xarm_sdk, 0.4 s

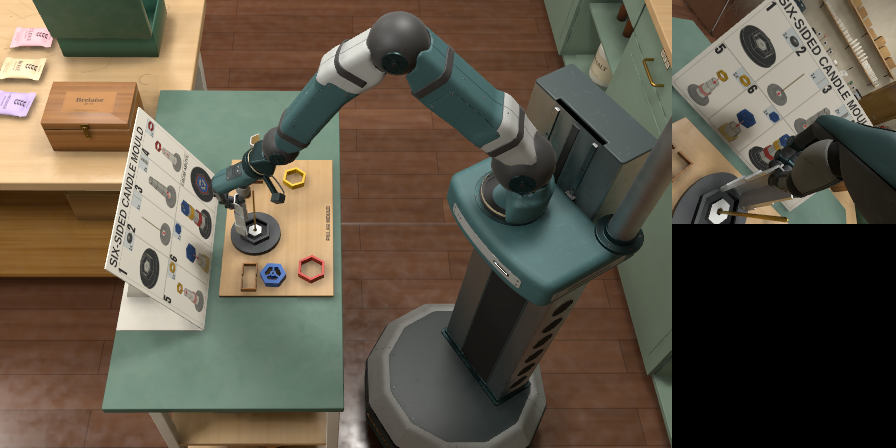R 493 -372 163, -8 -14 -99, 87 -49 0, 0, tips 15 39 125, 24 53 125, 6 53 126. Base. Camera 788 530 1418, -30 -48 -82, -86 51 2
arm.set_servo_cartesian([492.5, -371.8, 163.1, -180.0, 9.4, 60.9])
arm.set_gripper_position(0)
arm.move_thumb(14.8, 38.6, 124.7)
arm.move_index(24.0, 52.9, 125.5)
arm.move_middle(6.3, 52.9, 125.9)
base.move(0.0, 0.0, 0.0)

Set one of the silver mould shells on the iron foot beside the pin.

arm.set_servo_cartesian([478.2, -363.6, 160.2, -180.0, 9.4, 60.9])
arm.move_thumb(15.9, 45.2, 122.7)
arm.move_index(23.2, 49.8, 124.5)
arm.move_middle(5.7, 49.7, 124.5)
base.move(0.1, 0.0, 0.0)
